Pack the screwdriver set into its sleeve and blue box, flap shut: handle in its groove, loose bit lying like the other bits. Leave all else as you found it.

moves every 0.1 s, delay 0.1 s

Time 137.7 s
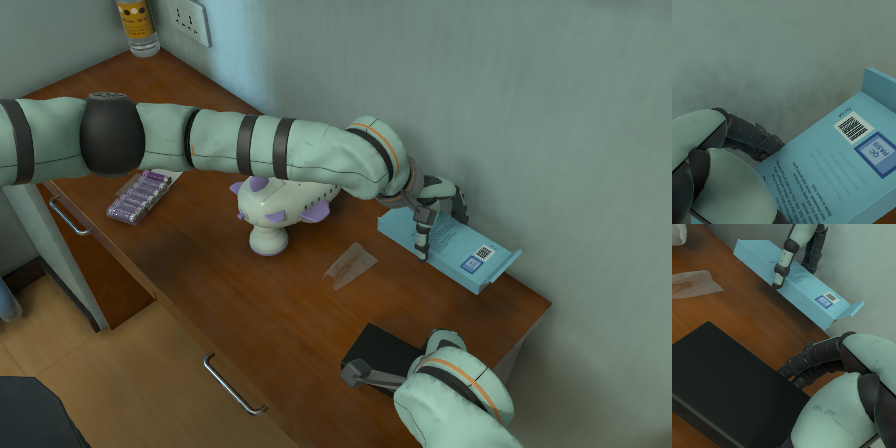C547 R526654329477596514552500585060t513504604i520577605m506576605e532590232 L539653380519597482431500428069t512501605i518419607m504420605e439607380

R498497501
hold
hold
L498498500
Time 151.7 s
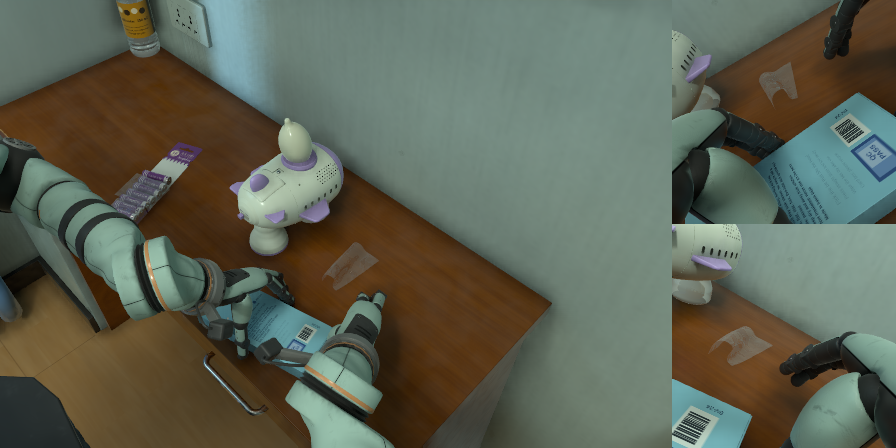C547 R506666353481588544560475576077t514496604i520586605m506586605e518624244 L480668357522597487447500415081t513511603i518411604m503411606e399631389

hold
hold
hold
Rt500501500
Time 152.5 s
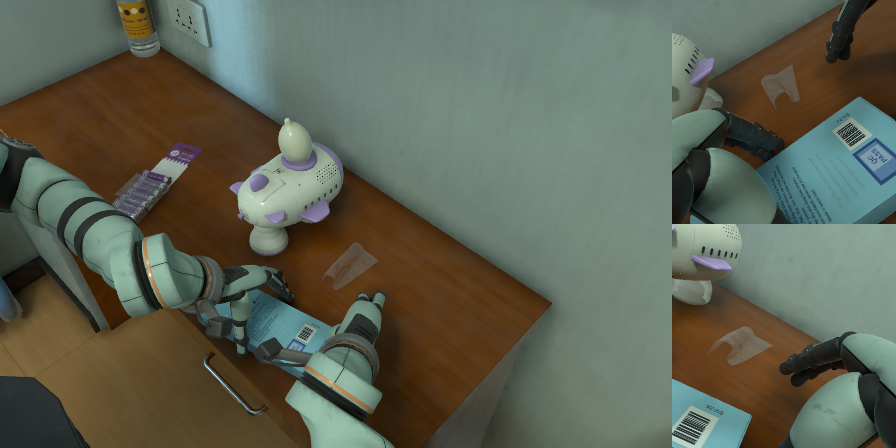C547 R506666353481588544560475576076t514498605i520586605m506586605e518624244 L480666357522597487447500415081t513511603i518411604m503411605e399631389

Rt499496500 L495472501
Rt499496500 L488470504
L481470506
L478472508
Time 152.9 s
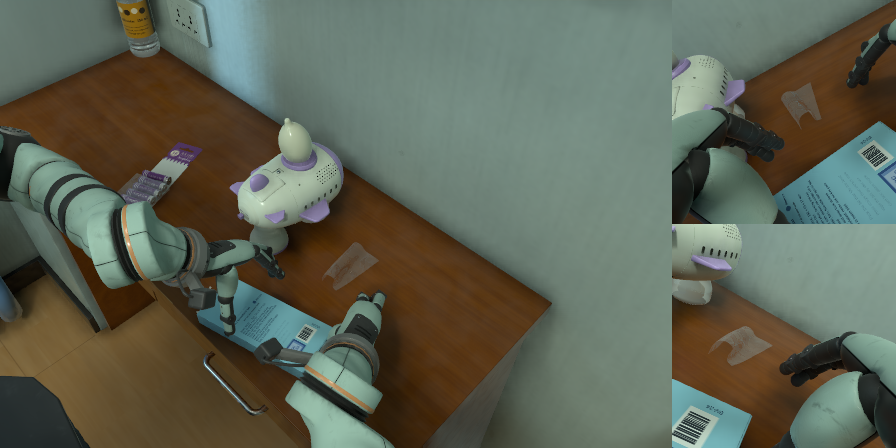C547 R506666353481588544560475576079t513494604i520586605m506586605e518624244 L478656358523596486447500415081t513511603i518411604m503411605e399628391

L478475508e487486513
R499499500 L483481505
L489487503
L494493501
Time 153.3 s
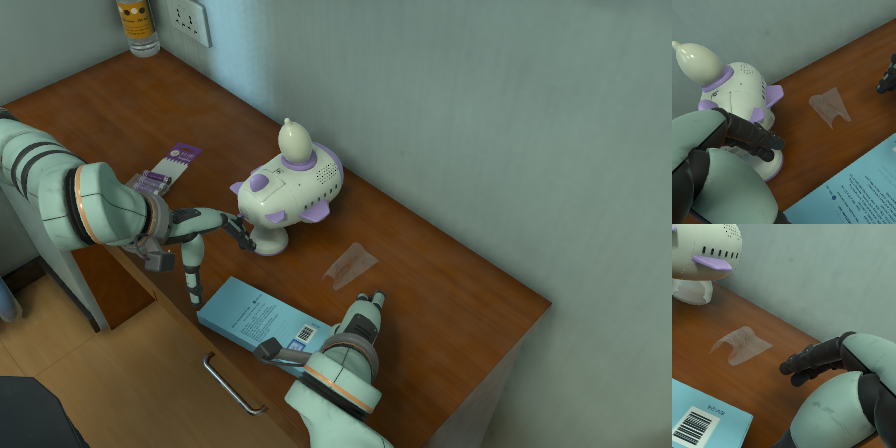C547 R506666353481588544560475576080t513493604i520586605m506586605e518624244 L468645361523596486447500415081t513511603i518411604m503411605e393623396

L498497500
hold
hold
hold
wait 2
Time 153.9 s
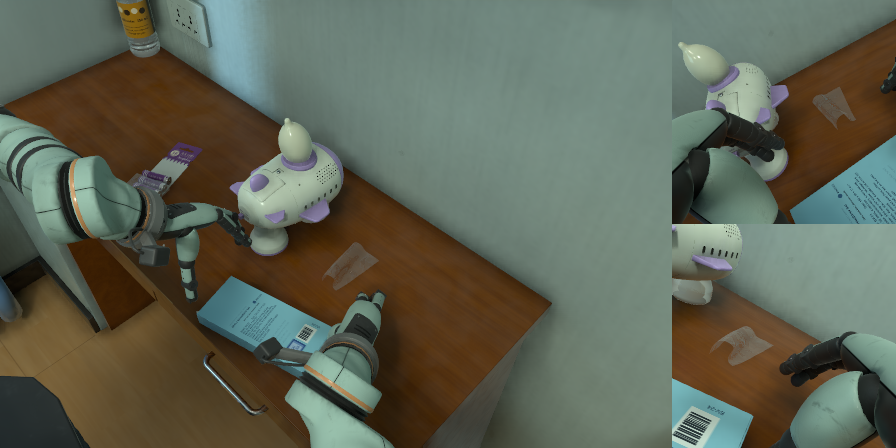C547 R506666353481588544560475576080t513493604i520586605m506586605e518624244 L468644362522597487447500415081t513511603i518411604m503411605e392622396

hold
R501498498
R504498496
R508497494
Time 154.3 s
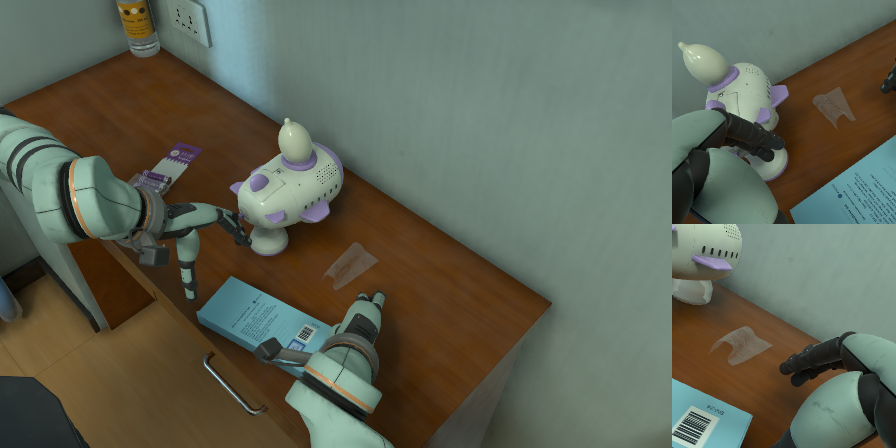C547 R507666353481588544560475576080t513493604i520586605m506586605e518624244 L468644362522597487447500415081t513511603i518411604m503411605e392622396

R510495493
R509495494
R507495495
R503491497
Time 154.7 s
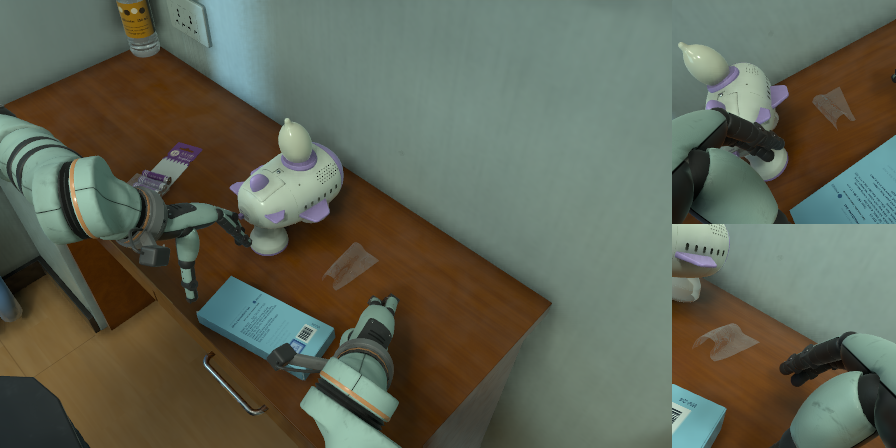C547 R511665350481588544560475576080t513493604i520586605m506586605e520621241 L468644362522597487447500415081t513511603i518411604m503411605e392622396

R501486498
R500479497
R500472494e510482497
R502469488e512478491
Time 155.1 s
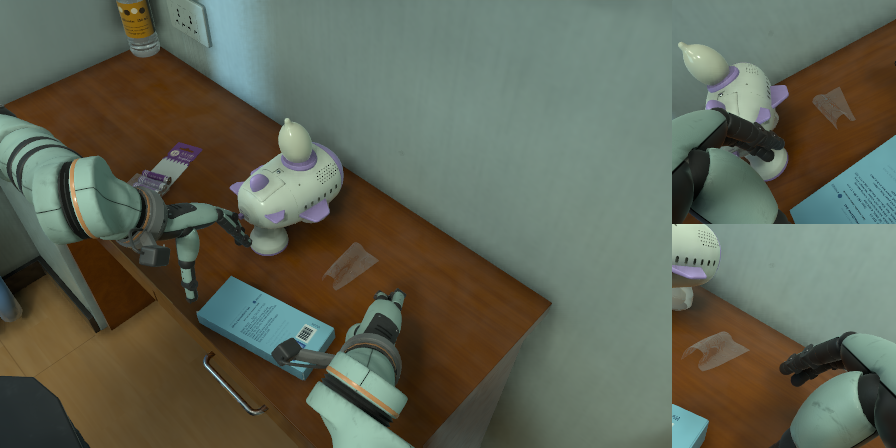C547 R512660349481588544560475576080t513493604i520586605m506586605e522618240 L468644362522597487447500415081t513511603i518411604m503411605e392622396

R503470482e511478485
R504472479
R504474479
R503480483
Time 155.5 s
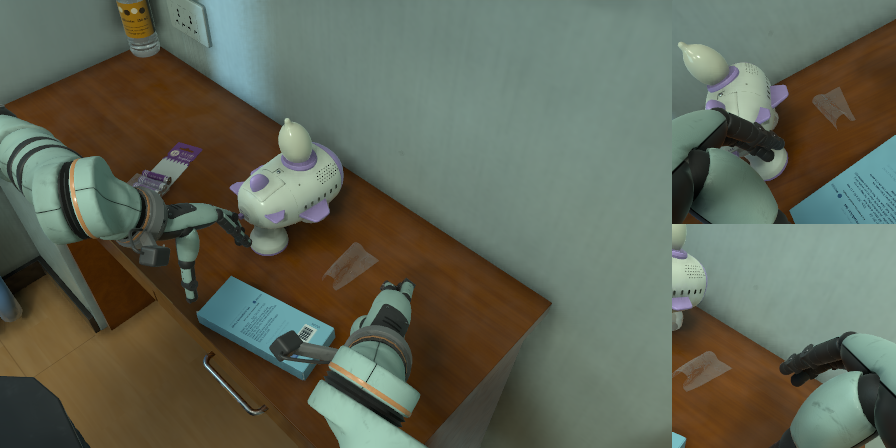C547 R513647342481588544560475576080t513493604i520586605m506586605e527609233 L468644362522597486447500415081t513511603i518411604m503411605e392622396

R502487489
R500493495
R499497498
hold
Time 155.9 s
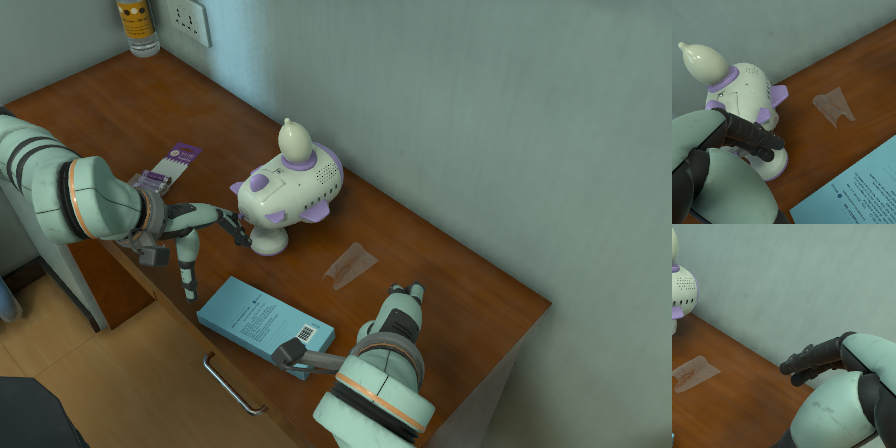C547 R514641337481588544560475576080t513493604i520586605m506586605e528604228 L468644362522597487447500415081t513511603i518411604m503411605e392622396

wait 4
L500498499
hold
hold
hold
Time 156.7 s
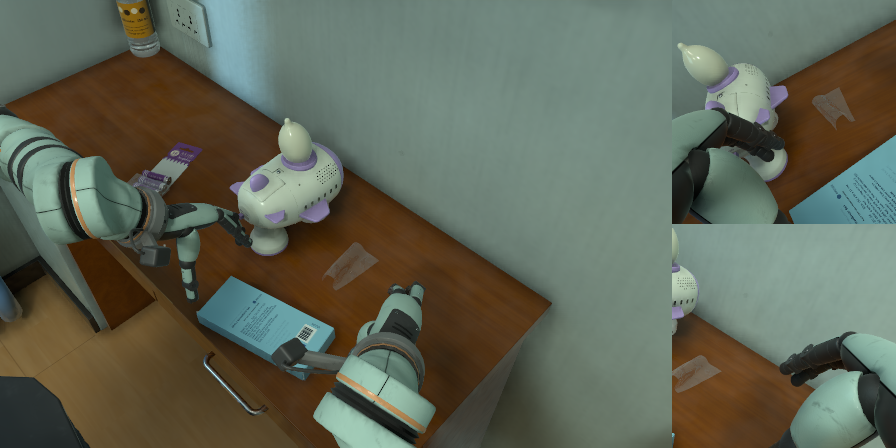C547 R514641337481588544560475576080t513493604i520586605m506586605e528603228 L468644362522597486447500415081t513511603i518411604m503411605e393622396

R498504503
R497511508
R495520513
R494528517
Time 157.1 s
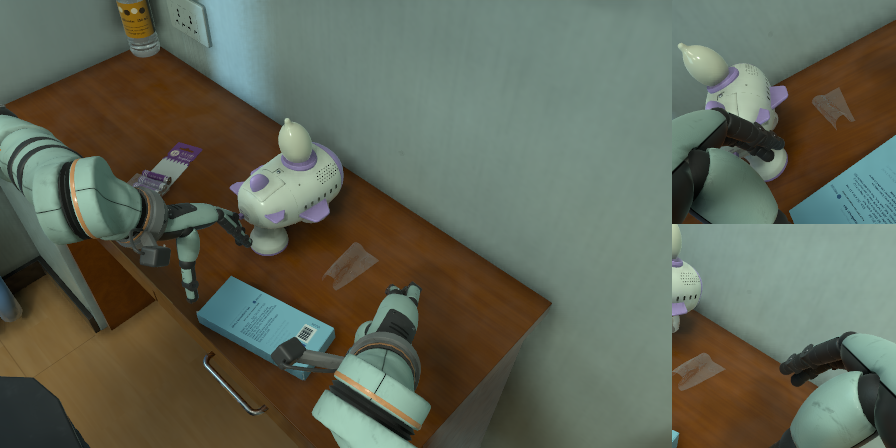C547 R514645340481588544560475576080t513493604i520586605m506586605e528606230 L468644362522597487447500415081t513511603i518411604m503411605e393622396

R493533519
R493533520501500499500e488524520
R492529517
R491523514
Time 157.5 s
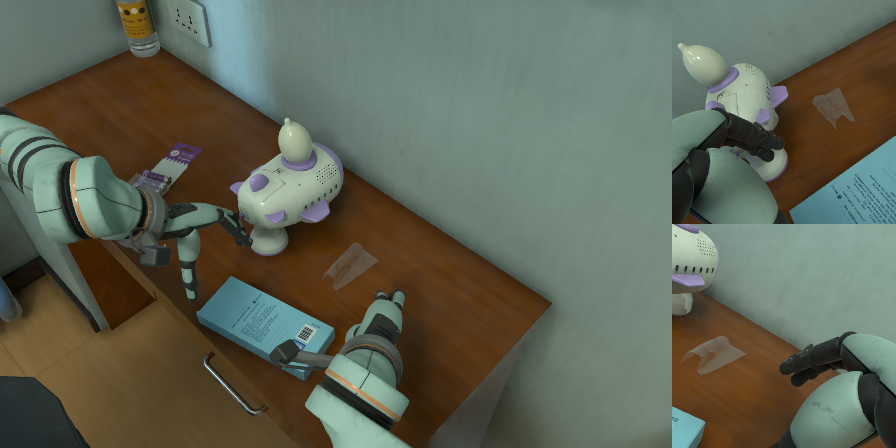C547 R511660348481588544559475576080t513493604i520586605m506586605e523617238 L468644362522597487447500415081t513511603i518411604m503411605e393622396

R490516509
R491508505
R494502503
R495500502
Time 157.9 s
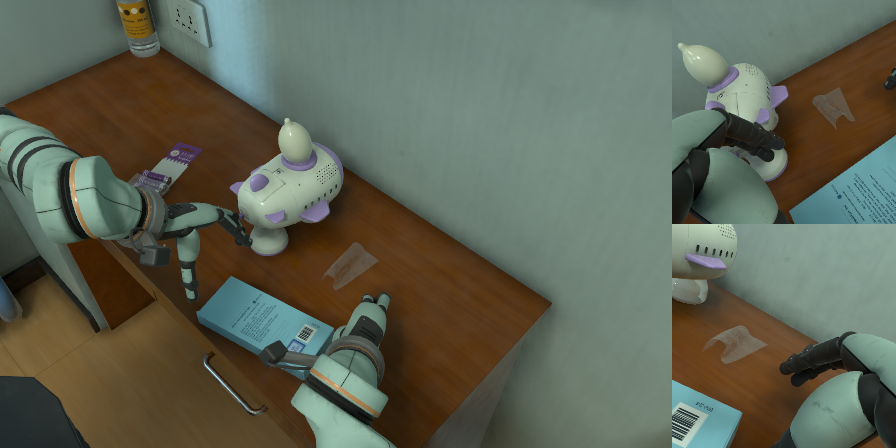C547 R508666352481588544560474576080t513493604i520586605m506586605e519623243 L468644362522597487447500415081t513511603i518411604m503411605e393622396

R496499501
R497498501
R498498500
hold
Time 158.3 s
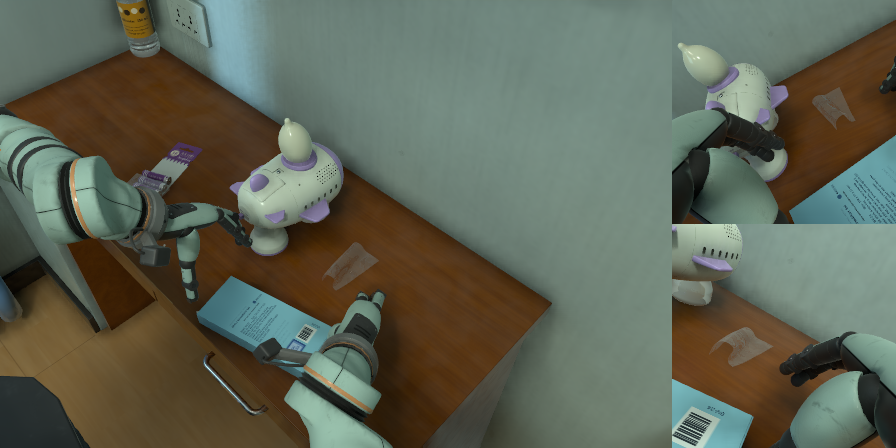C547 R506666353481588544560474576080t513493604i520586605m506586605e518624244 L468644362522597487447500415081t513511603i518411604m503411605e393622396

hold
hold
hold
hold
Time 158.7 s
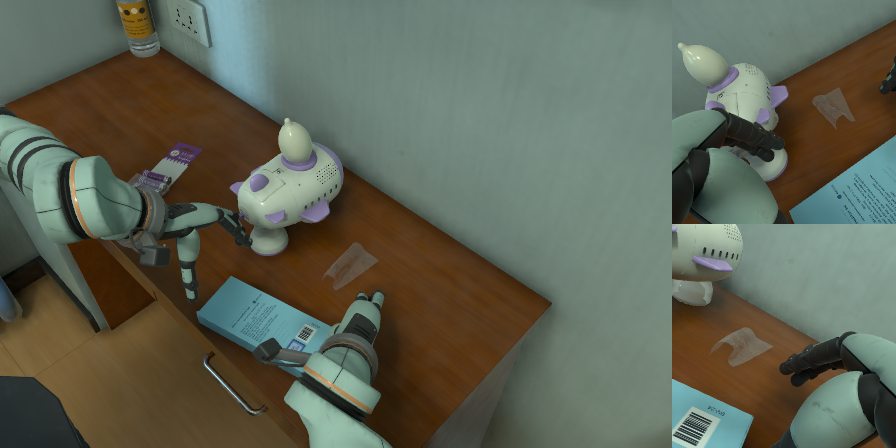C547 R506666353481588544560474576080t512493604i520586605m506586605e518624244 L468644362522597487447500415081t513511603i518411604m503411605e393622396

hold
hold
hold
Rt501499500
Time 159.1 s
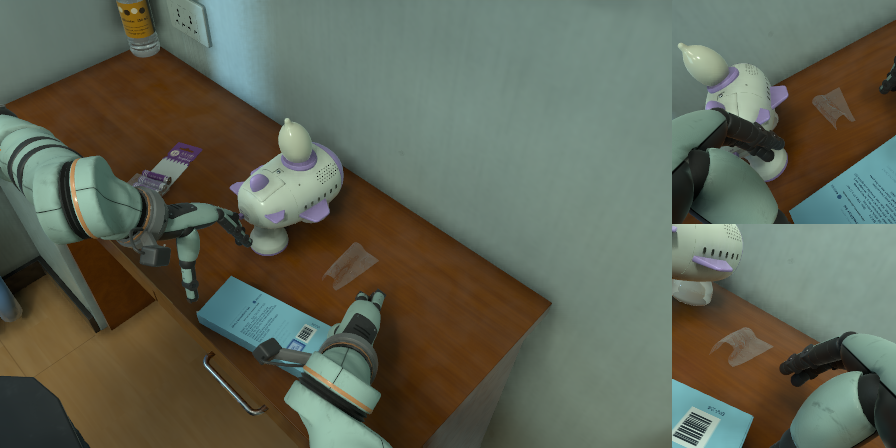C547 R506666353481588544560474576080t512493604i520586605m506586605e518624244 L468644362522597487447500415081t513511603i518411604m503411605e393622396

hold
hold
hold
Rt501500500
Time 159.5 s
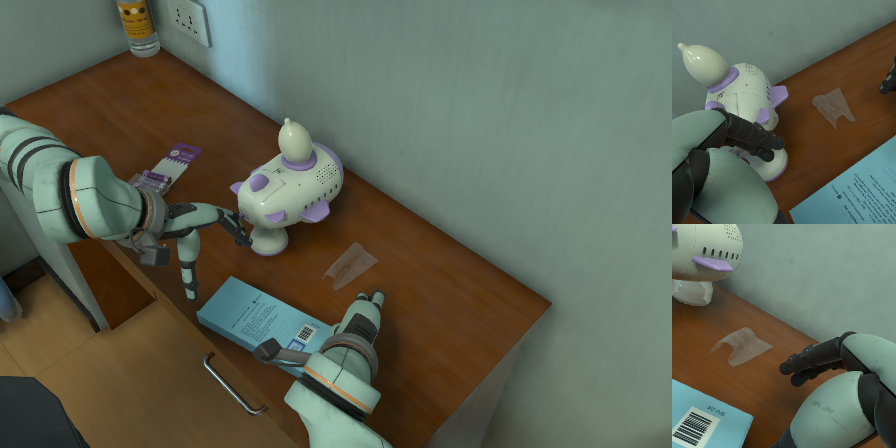C547 R506666353481588544560474576081t513493604i520586605m506586605e518624244 L468644362522597487447500415081t513511603i518411604m503411605e393622396

hold
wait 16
R502498498t501501500
R505498495
R510495492
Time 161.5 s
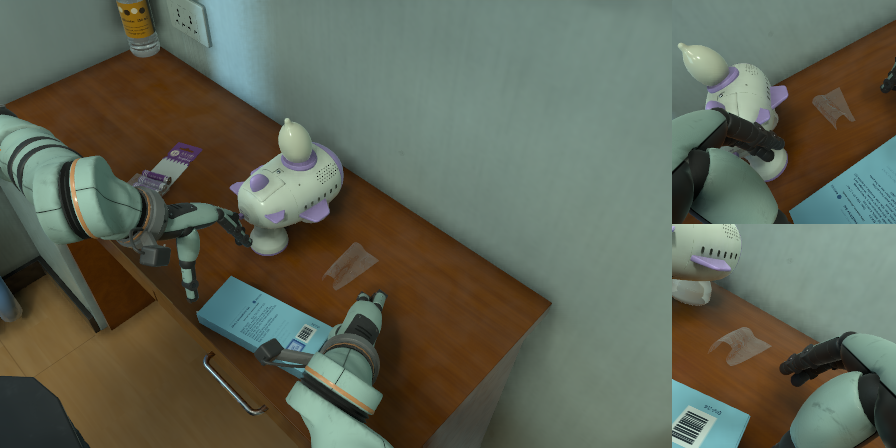C547 R507666353481588544560474576080t513493604i520586605m506586605e518624244 L468644362522597486447500415081t513511603i518411604m503411605e393622396

R515491490t499499500
R518482489
R520473488e516473489
R520467487e517468488
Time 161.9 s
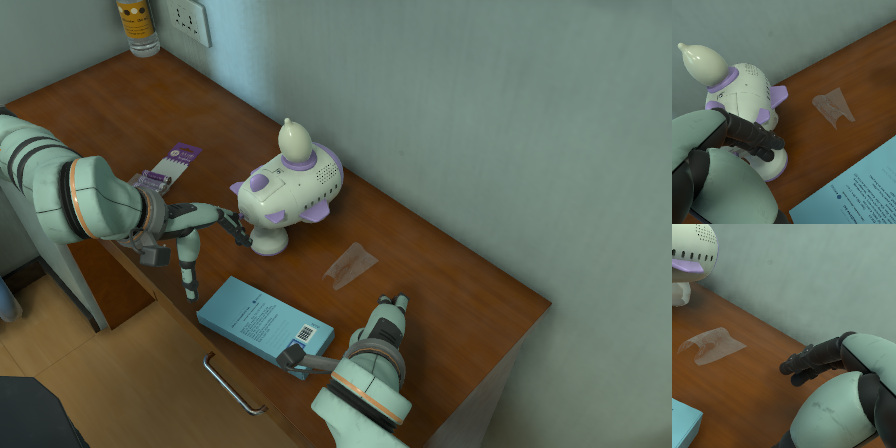C547 R513662349481588544560474576081t513493604i520586605m506586605e521619240 L468644362522597486447500415081t513511603i518411604m503411605e393622396

R520466487e515468488
R519467487e512468488
R518469488
R514475491
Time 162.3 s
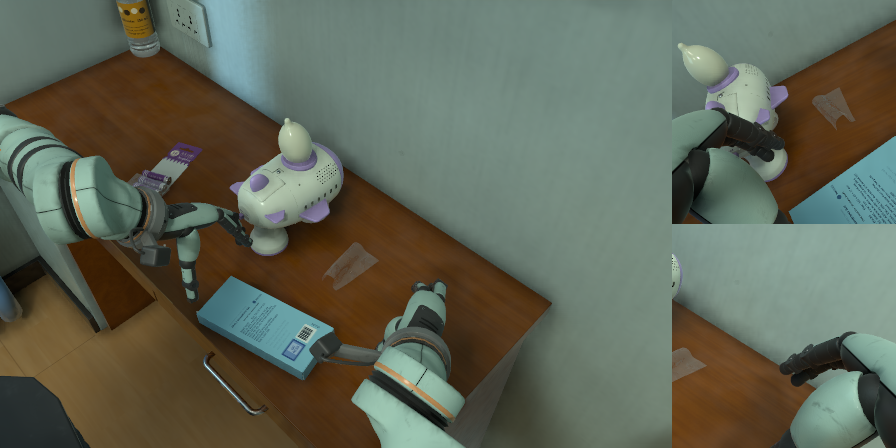C547 R523647343482588544560474576081t513493604i520586605m506586605e528605233 L468644362522597487447500415081t513511603i518411604m503411605e392622396

R508484494
R503491497
R501496499
hold
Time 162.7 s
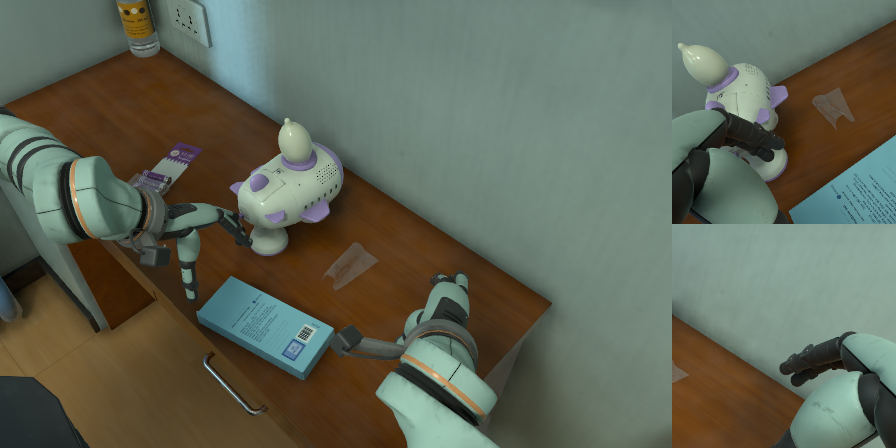C547 R527641341481588544560474576081t513493604i520586605m506586605e530598230 L468644362522597487447500415081t513511603i518411604m503411605e392622396

hold
hold
hold
hold
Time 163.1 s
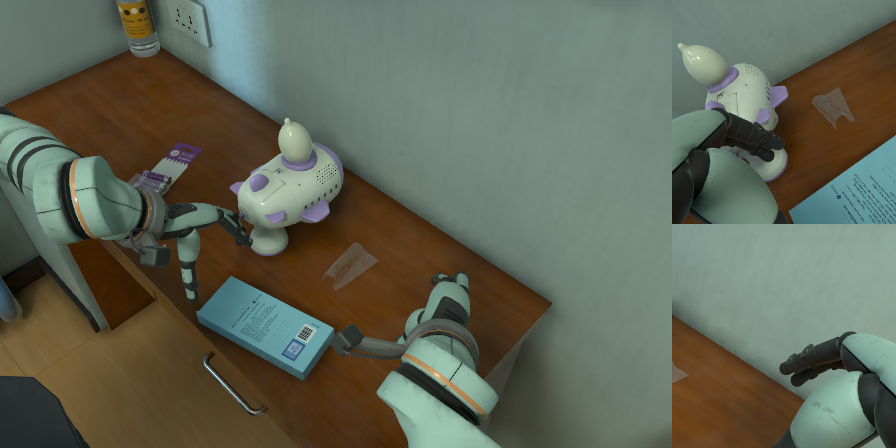C547 R527641341481588544560474576081t513493604i520586605m506586605e530598230 L468644362522597487447500415081t513511603i518411604m503411605e392622396

hold
hold
hold
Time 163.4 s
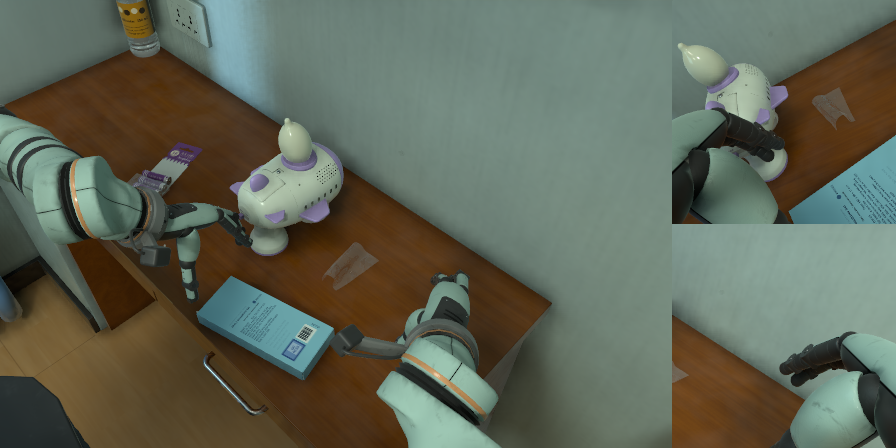C547 R527641341481588544560474576081t513493604i520586605m506586605e530598230 L468644362522597487447500415081t513511603i518411604m503411605e392622396

hold
hold
hold
hold
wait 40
done
